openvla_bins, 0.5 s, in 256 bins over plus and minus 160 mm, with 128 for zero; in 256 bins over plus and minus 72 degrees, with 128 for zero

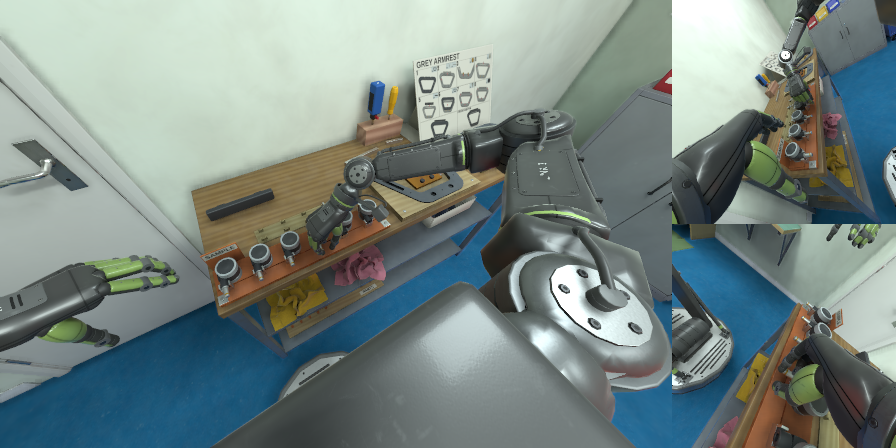R -24 65 594, 3 64 77, -87 39 -30, 6, tips 15 32 124, 17 61 125, 7 44 75, -10 40 66, -21 39 59. L -304 130 349, 20 40 89, -61 77 -21, 96, tips 15 12 123, 21 -106 124, 4 -106 125, -13 -107 122, -28 -104 102. Base. Head -30 52. Camera 552, 0 -62 -79

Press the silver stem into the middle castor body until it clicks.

126 125 131 128 128 128 14 128 128 128 127 128 128 128 128 128 128 128 128 128 128 128 128 128 128 128 128 128 255 128 128 128 128 128 128 128 128 128 128 128 128 128 128 128 128 128 128 128 128
